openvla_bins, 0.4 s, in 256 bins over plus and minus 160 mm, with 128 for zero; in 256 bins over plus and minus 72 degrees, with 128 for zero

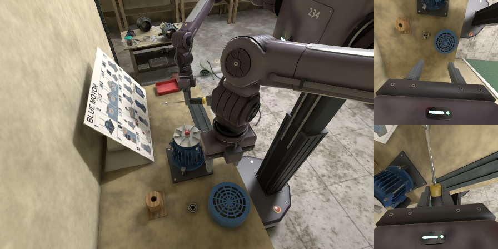R 7 -116 974, 10 87 48, 25 -49 83, 26. L 90 99 494, 3 66 75, 97 -19 13, 60. Base. Camera 821, -3 -66 -75

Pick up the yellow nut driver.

142 151 44 117 172 143 0 128 128 128 128 128 128 139 128 128 128
